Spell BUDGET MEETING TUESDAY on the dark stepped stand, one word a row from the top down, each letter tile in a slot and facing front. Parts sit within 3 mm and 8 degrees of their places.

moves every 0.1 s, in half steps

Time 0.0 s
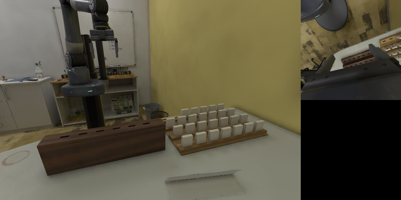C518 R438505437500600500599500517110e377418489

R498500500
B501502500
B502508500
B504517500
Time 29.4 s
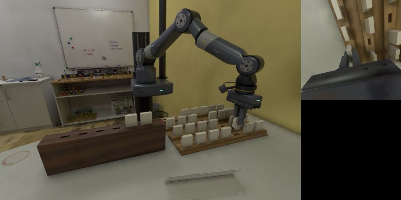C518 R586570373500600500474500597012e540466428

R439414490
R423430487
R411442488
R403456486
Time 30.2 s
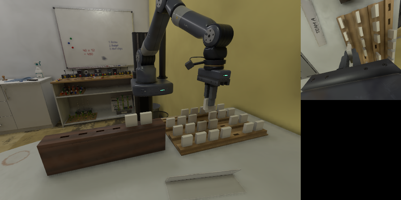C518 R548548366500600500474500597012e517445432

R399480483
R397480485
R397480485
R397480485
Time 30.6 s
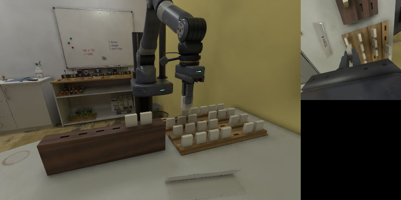C518 R526544362500600500474500597012e506441432

R395480483
R395480483
R399480485
R399482485
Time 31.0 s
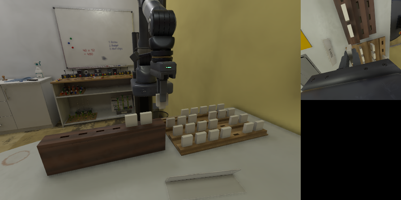C518 R503540359500600500474500597012e495440432

R399482483
R397482483500500500500
R397482485
R403490486
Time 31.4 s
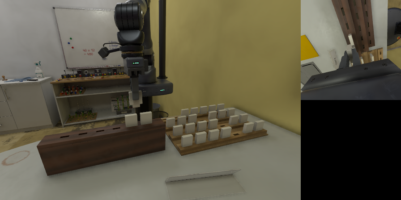C518 R480537355500600500474500597012e485441430

R411504486
R433518490
R462522494
R484520499
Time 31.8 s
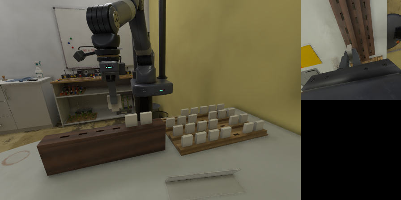C518 R465540352500600501474500597012e478444427

R496514500
hold
hold
hold
R500500502
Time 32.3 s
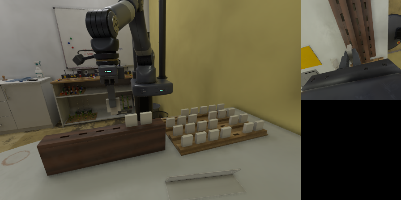C518 R465542352500600500474500597012e478445427

R500504502
R500522502
R500544504
R500554504
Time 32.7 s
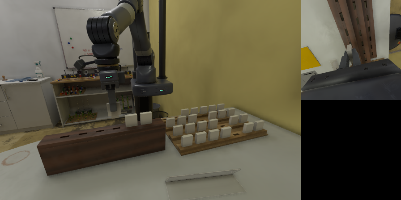C518 R465547352500600500474500597012e477447425

R500554502
R500540502
R500526502
R500516502
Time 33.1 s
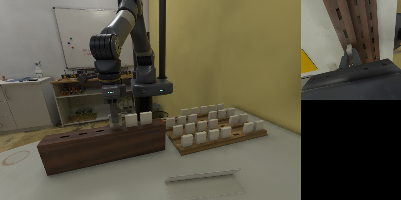C518 R465556352500600500474500597012e477451422

R500514502
R500508502
hold
hold
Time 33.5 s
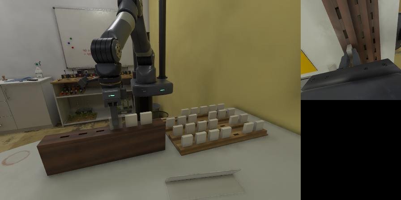C518 R465558352500600500474500597012e477452421

R498500502500500498510
R498500502500500498509
R500500502500500500500
hold
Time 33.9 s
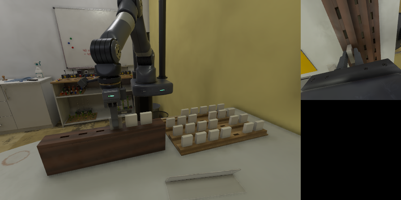C518 R465559352500600500474500597021e476452421

R500484502
R498460502
R508440505
R527428512
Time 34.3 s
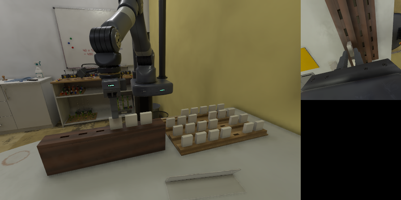C518 R466549353500600500474500597021e477448424

R554440525
R580466535
R595496540
R599516544
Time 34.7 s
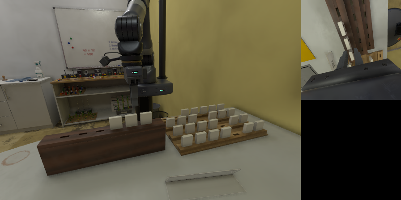C518 R484544360500600500474500597021e485440431

R599526544
R599530542
R595536540
R591540540
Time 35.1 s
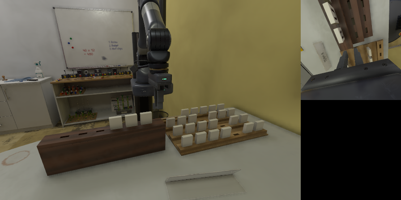C518 R506552369500600500474500597021e496439433

R589550538
R585562537
R564568528
R541566519
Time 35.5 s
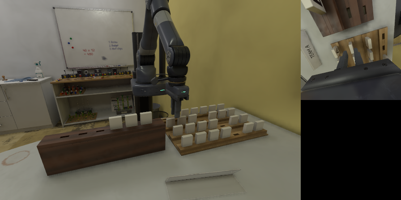C518 R522566375500600500474500597021e506443430

R523554513
R508534505
R500518502
hold
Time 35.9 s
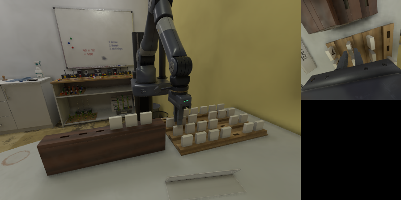C518 R524573376500600500474500597021e509448426

hold
hold
R500504498
R500514496
R498526496
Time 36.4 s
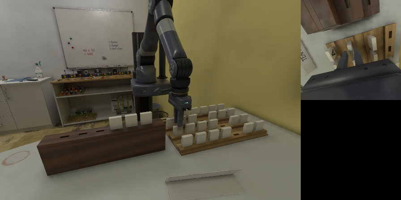C518 R525575375500600500474500597021e509449425

R498536500
R498540502
R498534502
R498518500
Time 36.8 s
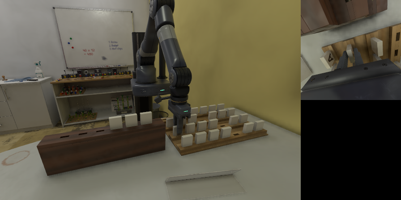C518 R524583375500600500474500597021e510454421

hold
hold
R500498502
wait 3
R500500502
hold
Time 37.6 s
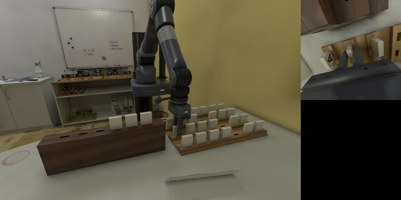C518 R525583375500600500474500597021e510455421

hold
hold
R498498500500500500479
hold
hold
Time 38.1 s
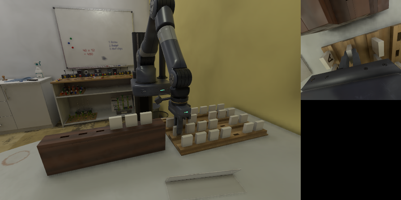C518 R525583375500600500474500597013e510455421

hold
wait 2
R500486502
R500466502
R498438502
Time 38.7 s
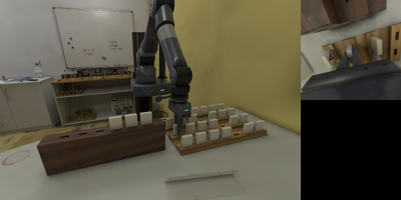C518 R525580375500600500474500597012e510453422

R498414502
R496402500
R490398499
R471406492
